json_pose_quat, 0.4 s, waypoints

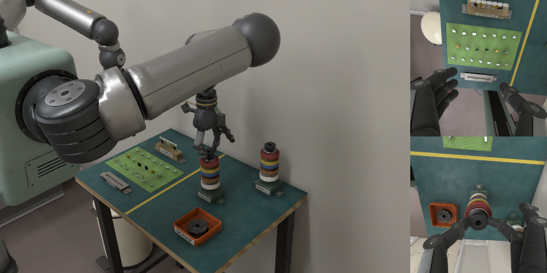R 519 -93 921, 0 -1 -100, 99 11 0, 27, tips 0 -24 145, 23 77 145, 0 21 146, -23 89 140. L 435 208 934, -1 0 -100, 0 -100 0, 74, tips 0 46 145, 23 -46 146, 0 -45 147, -23 -45 146. Base. Camera -189 -775 1530, 62 61 -50, 68 -73 -5
{"right": {"position": [0.519, -0.093, 0.921], "rotation": [0.001, 0.668, 0.744, -0.003], "gripper": 0.027, "thumb": [0.000, -0.024, 0.145], "index": [0.023, 0.077, 0.145], "middle": [0.000, 0.021, 0.146], "ring": [-0.023, 0.089, 0.140]}, "left": {"position": [0.435, 0.208, 0.934], "rotation": [0.001, -1.000, 0.001, 0.003], "gripper": 0.074, "thumb": [0.000, 0.046, 0.145], "index": [0.023, -0.046, 0.146], "middle": [0.000, -0.045, 0.147], "ring": [-0.023, -0.045, 0.146]}, "base": [0.000, 0.000, 0.000]}

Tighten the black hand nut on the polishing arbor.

{"right": {"rotation": [0.001, 0.667, 0.745, -0.004], "gripper": 0.029, "thumb": [0.000, -0.025, 0.145], "middle": [0.000, 0.022, 0.146]}, "left": {"rotation": [0.001, -1.000, 0.000, 0.000], "gripper": 0.075, "thumb": [0.000, 0.047, 0.145], "index": [0.023, -0.045, 0.146]}, "base": [0.000, 0.000, -0.001]}
